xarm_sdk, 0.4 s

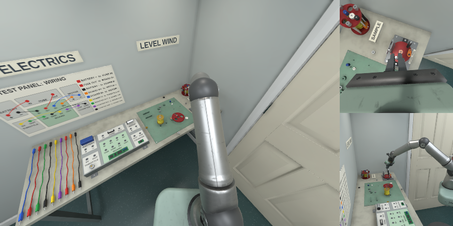R 756 -62 153, 46 -25 -85, -48 -88 0, 8. Head 2 45. Camera 13 153 720, 70 3 -71, 4 -100 0
arm.set_servo_cartesian([755.6, -61.8, 152.8, 179.8, -31.8, -28.5])
arm.set_gripper_position(65)
head.move(2.2, 45.4)

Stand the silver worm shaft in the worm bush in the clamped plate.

arm.set_servo_cartesian([742.8, -117.8, 122.6, 179.8, -32.3, -33.1])
arm.set_gripper_position(2)
